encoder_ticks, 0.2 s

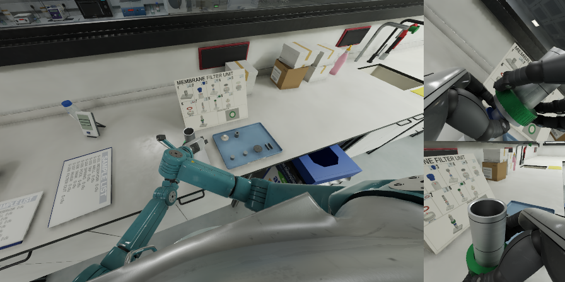R joints 25 -2 -52 91 -38 -104 134, 479 -63 152, 65 11 -76, 17 -98 1, 62, tips 16 7 124, 22 84 125, 4 84 125. L joints 12 4 -42 67 33 17 67, 480 -55 112, 37 -93 -2, -93 -37 -1, 10, tips 15 -29 124, 15 -63 126, 7 -45 65. Torso joints 502. Base. Camera 92 -25 653, 59 -20 -78, -33 -95 0
2327,2020,1451,3087,1617,863,3571,62,16,7,124,22,84,125,4,84,125,2182,2091,1574,2815,2419,2246,2816,10,15,-29,124,15,-63,126,7,-45,65,502,0,0,2048

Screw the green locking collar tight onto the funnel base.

2342,2029,1434,3087,1639,848,3580,48,16,8,124,22,84,125,4,84,125,2180,2091,1576,2819,2419,2243,2814,0,16,-35,123,16,-55,124,7,-45,65,502,0,0,2048
